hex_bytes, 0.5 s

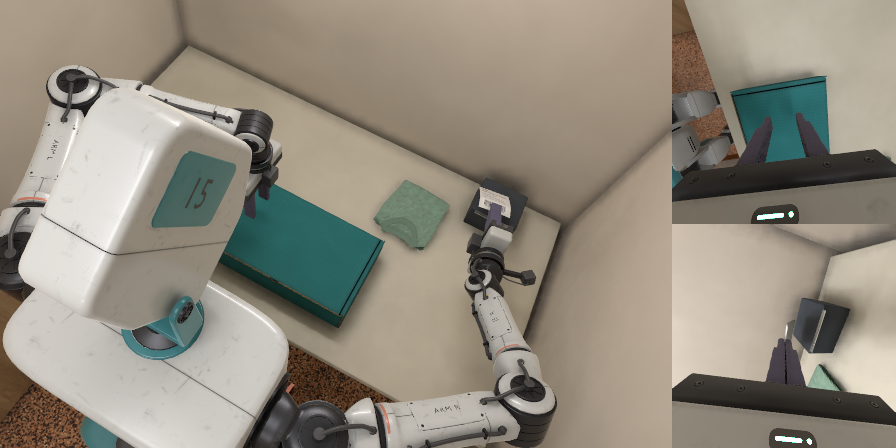R 482 1021 603, 34 31 89, -11 95 -29, 0. L -66 1023 589, 0 100 0, 48 0 88, 45. Base. Camera 1179, 9 88 47, 99 -11 0

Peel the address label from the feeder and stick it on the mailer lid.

4837717548EA4B6715F84800800800800800800A6C800800800
